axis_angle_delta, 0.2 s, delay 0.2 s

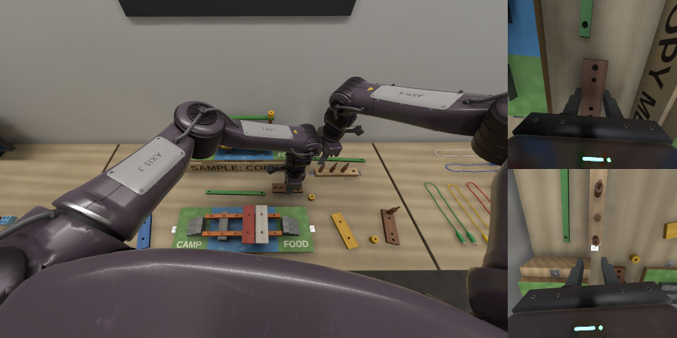R 576 -198 111, 0 0 -100, -97 -26 0, 33. L 473 -88 23, -1 0 -100, 99 14 -1, 40. Base. Head 8 56. Camera 128 7 655, 55 8 -83, 13 -99 0

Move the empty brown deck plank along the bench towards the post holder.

right position: -0.1 0.1 0.0
left position: 0.0 0.3 0.0; gripper: 0.0
base: 0.0 0.0 0.0
